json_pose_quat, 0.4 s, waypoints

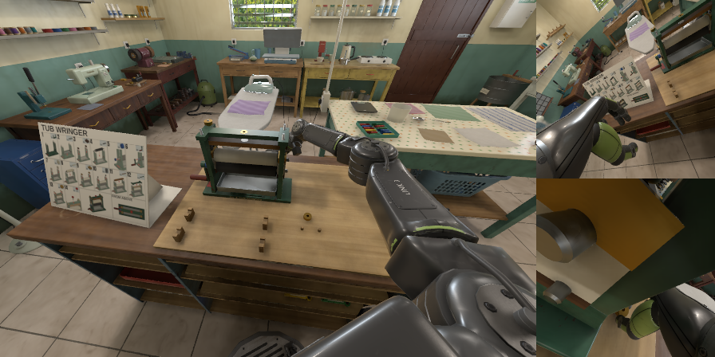R 640 -283 29, 0 1 -100, 50 87 1, 18, tips 15 30 123, 24 65 125, 6 63 124, -10 40 59, -21 40 53. L 352 331 340, 0 0 -100, -97 26 0, 40, tips 14 -20 124, 24 -74 126, 7 -75 125, -10 -40 66, -22 -40 59. Base. Head -23 42. Camera 100 -32 527, 68 -29 -67, -39 -92 0
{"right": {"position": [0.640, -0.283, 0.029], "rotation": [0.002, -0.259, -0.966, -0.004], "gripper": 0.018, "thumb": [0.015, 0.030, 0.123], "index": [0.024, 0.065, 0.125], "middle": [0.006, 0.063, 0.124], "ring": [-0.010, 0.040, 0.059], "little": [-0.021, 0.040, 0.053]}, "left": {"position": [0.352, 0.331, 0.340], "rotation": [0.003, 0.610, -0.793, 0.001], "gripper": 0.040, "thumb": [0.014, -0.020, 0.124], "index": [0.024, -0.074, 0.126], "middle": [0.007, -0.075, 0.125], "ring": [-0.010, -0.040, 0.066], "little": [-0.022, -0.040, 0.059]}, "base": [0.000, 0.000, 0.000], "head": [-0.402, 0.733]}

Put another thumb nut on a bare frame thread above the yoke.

{"right": {"position": [0.641, -0.281, 0.029], "gripper": 0.004, "thumb": [0.017, 0.041, 0.121], "index": [0.022, 0.057, 0.123], "middle": [0.006, 0.060, 0.123], "ring": [-0.010, 0.041, 0.057], "little": [-0.021, 0.040, 0.052]}, "left": {"position": [0.352, 0.330, 0.340], "rotation": [0.002, 0.609, -0.793, 0.000], "thumb": [0.015, -0.019, 0.124], "ring": [-0.010, -0.040, 0.065], "little": [-0.021, -0.040, 0.059]}, "head": [-0.399, 0.733]}
